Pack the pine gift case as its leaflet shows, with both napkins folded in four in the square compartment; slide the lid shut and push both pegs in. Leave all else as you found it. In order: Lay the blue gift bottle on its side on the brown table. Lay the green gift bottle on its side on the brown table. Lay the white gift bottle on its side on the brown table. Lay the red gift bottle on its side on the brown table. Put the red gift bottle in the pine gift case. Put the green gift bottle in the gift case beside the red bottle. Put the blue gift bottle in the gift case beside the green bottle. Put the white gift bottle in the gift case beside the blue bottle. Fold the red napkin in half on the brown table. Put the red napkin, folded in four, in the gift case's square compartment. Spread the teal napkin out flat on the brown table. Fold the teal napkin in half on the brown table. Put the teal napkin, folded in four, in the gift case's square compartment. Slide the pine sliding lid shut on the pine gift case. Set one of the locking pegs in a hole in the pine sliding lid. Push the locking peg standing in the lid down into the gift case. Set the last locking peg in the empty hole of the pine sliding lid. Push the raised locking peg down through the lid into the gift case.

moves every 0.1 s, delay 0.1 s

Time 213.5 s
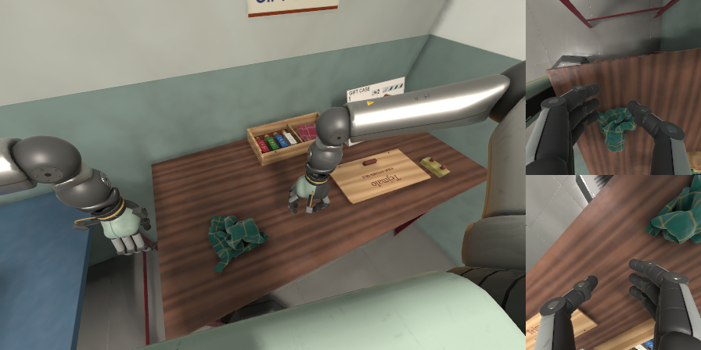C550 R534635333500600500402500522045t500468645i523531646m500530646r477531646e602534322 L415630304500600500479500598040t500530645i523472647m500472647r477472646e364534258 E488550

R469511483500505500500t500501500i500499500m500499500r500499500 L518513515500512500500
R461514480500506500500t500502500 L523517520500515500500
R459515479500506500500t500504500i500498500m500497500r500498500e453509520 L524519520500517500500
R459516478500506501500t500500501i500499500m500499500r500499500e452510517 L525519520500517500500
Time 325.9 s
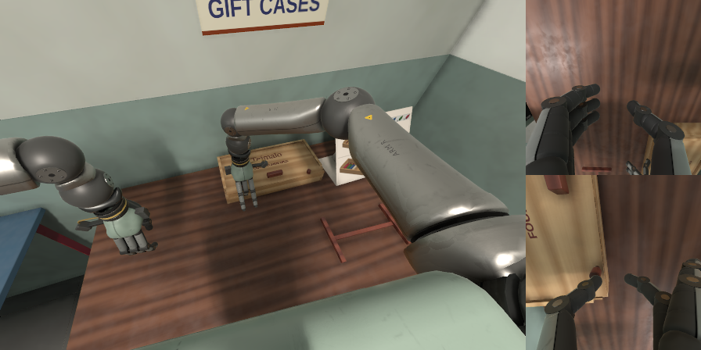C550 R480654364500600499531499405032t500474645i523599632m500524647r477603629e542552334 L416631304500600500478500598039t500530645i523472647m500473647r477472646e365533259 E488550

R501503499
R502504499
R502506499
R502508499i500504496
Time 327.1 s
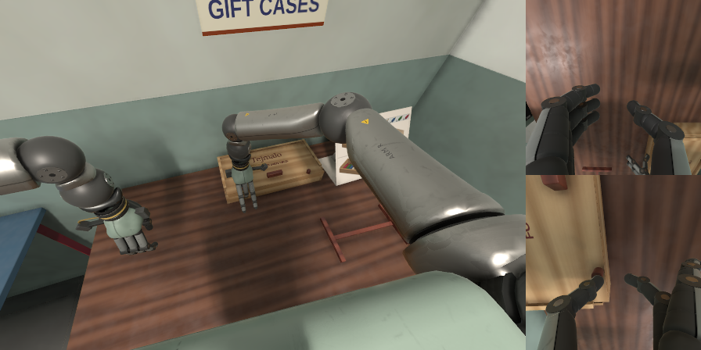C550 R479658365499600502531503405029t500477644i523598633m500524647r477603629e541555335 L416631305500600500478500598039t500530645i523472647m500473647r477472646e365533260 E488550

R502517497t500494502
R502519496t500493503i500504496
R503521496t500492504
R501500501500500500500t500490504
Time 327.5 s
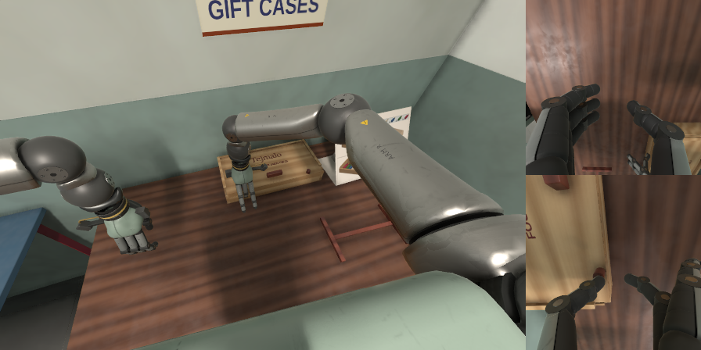C550 R479658367499600504531504405027t500479642i523598633m500524647r477603629e541555336 L416631305500600500478500598039t500530645i523472647m500473647r477472646e365534261 E488550

R501500500t500489505
Ri500504496
Rt500499500
Rt500500499
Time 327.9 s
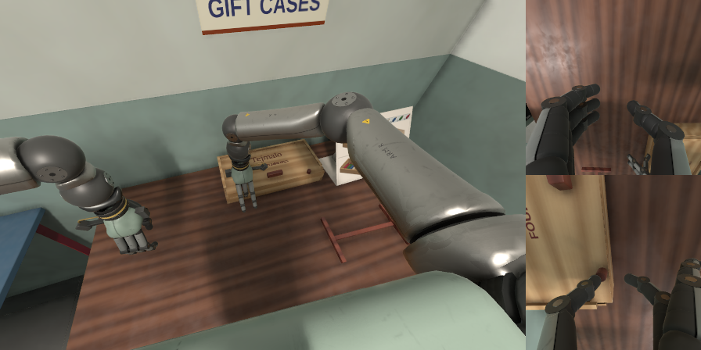C550 R479658366499600505531505405034t500472646i523597634m500524647r477603629e542554334 L416631304500600500478500598039t500530645i523472647m500473647r477472646e365533259 E488550

hold
R501499498t500502500
R501492499t500503500i500504497 L501500500
R501484498
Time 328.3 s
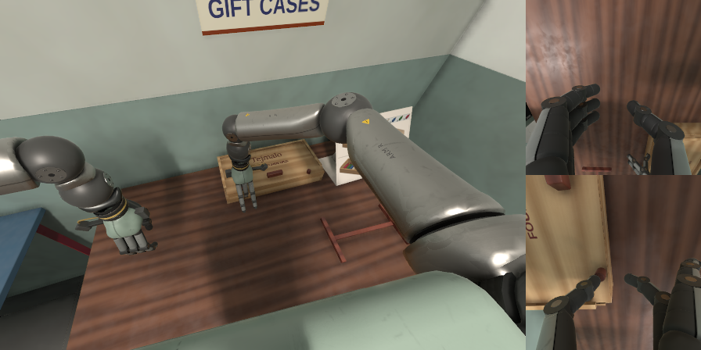C550 R479658366499600504531504405034t500472645i523597634m500524647r477603629e542555334 L416631304500600500478500598039t500530645i523472647m500473647r477472646e365533259 E488550

R501476498
R503471496i500504496
R504468493e505477500
R505467488i500504497e505472499
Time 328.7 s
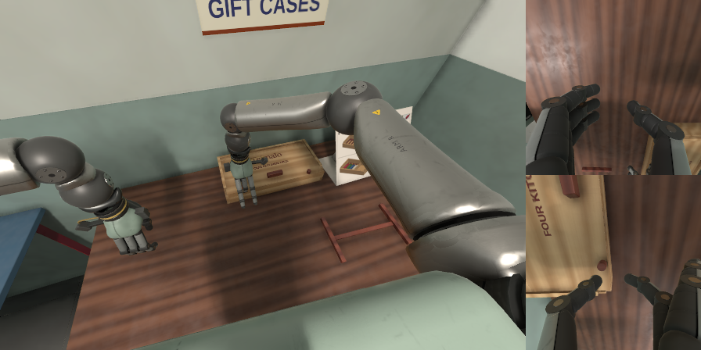C550 R479648365499600504531504405032t500474645i523600632m500524647r477603629e544549335 L416631304500600500478500598039t500530645i523472647m500473647r477472646e365533259 E488550

R506467483i500503498e510474499
R507470481i500503497e511476498
R506475483499500500500e506474496
R505482488i500502498
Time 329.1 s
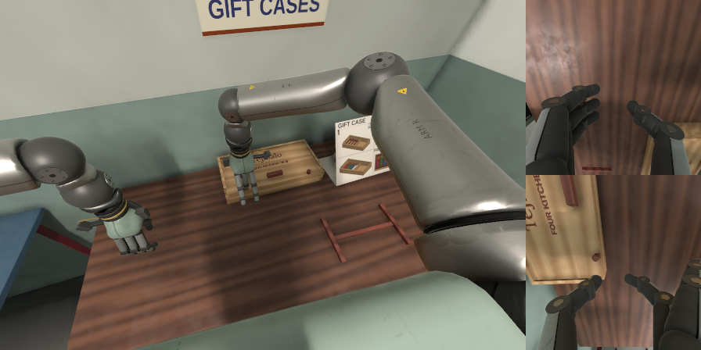C550 R481634358499600504531504405032t500474645i523601631m500524647r477603629e549537334 L416631304500600500478500598039t500530645i523472647m500473647r477472646e365533259 E488550

R503490494
hold
hold
R501500499
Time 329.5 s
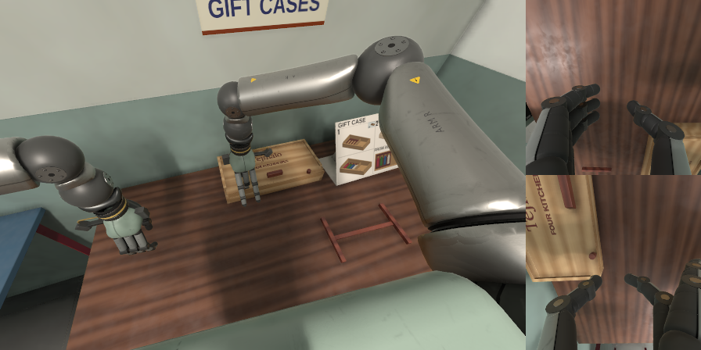C550 R482630356499600504531504405032t500474645i523601631m500524647r477603629e550532334 L416630305500600500478500598039t500530645i523472647m500473647r477472646e365533259 E488550

hold
hold
hold
hold
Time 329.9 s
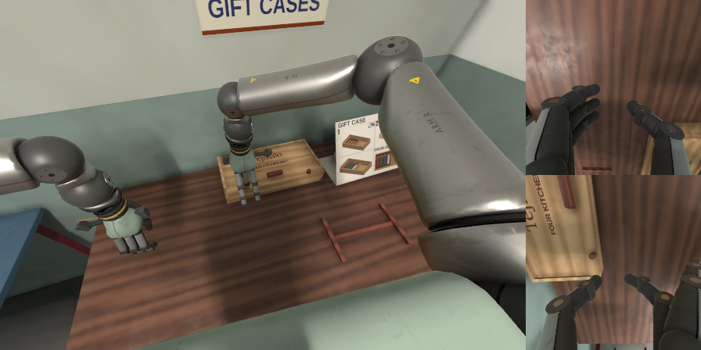C550 R482630356499600504531504405032t500474645i523601631m500524647r477603629e550532334 L416630304500600500478500598039t500530645i523472647m500473647r477472646e365533259 E488550

hold
hold
hold
hold
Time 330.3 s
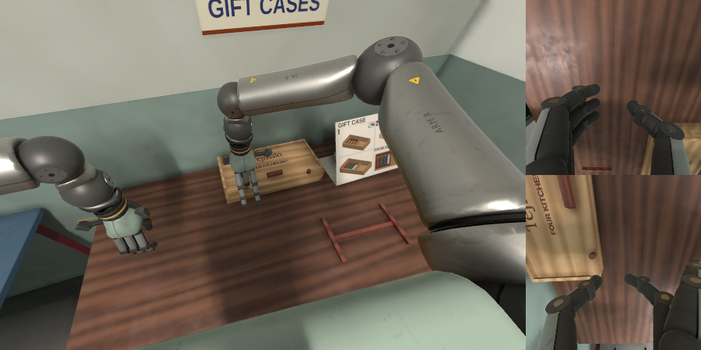C550 R482631356499600504531504405032t500474645i523601631m500524647r477603629e550532333 L416630304500600500478500598039t500530645i523472647m500473647r477472646e365533259 E488550

done
